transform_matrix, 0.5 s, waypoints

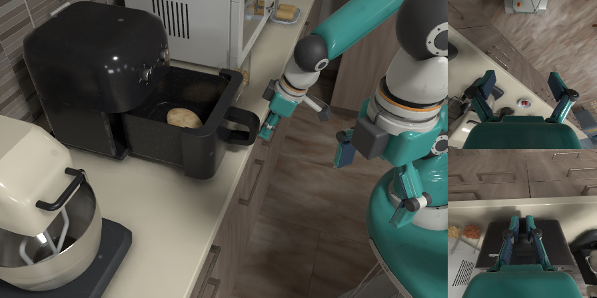R 342 -413 110, 22 -22 -95, 71 71 0, 14. L 437 -31 345, 0 0 -100, 0 100 0, 96. Camera 753 179 737, -32 -64 -70, -90 44 1
right matrix: -0.672 0.707 0.222 0.342 0.671 0.707 -0.224 -0.413 -0.315 -0.002 -0.949 0.110; gripper: 0.014
left matrix: -1.000 0.000 0.000 0.437 0.000 1.000 0.000 -0.031 0.000 0.000 -1.000 0.345; gripper: 0.096

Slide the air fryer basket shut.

right matrix: -0.641 0.706 0.300 0.443 0.637 0.708 -0.304 -0.515 -0.427 -0.004 -0.904 0.109
left matrix: -1.000 0.000 0.000 0.438 0.000 1.000 0.000 -0.031 0.000 0.000 -1.000 0.345
